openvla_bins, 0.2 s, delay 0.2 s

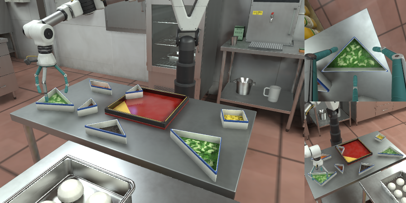R -499 -39 1157, -5 92 40, -13 -40 91, 130, tips 0 -71 199, 62 36 199, -62 36 199. Base. Camera 531, -1 -90 -44

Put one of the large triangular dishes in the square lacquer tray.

128 129 129 128 128 128 191 128 128 128 128 128 128 128 128 128 128 128 128
